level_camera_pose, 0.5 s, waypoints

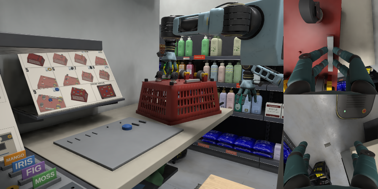R 641 257 1257, 0 100 0, -85 0 -52, 112, tips 19 -66 131, 19 66 131, -19 66 131, -19 -66 131. L 153 94 1235, -8 99 -9, -57 3 82, 7, tips 18 11 130, 19 -13 131, -19 -12 130, -19 11 130. Base. Camera 303, 0 17 99, 100 0 0
R660564564500600500415500448112t500500500i500500500m500500500r500500500 L538524559492599491443503582007t500500500i500500500m500500500r500500500 B500500500

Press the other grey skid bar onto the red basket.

L538527559492599491443503582000t500475485i500537474m500537474r500464475 B500501500
